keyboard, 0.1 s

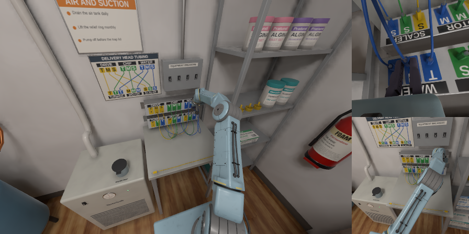R 142 520 845, -16 85 51, -96 -1 -29, 13. Camera 735, 0 59 81, 100 0 0

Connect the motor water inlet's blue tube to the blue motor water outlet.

> a2 w3 x13
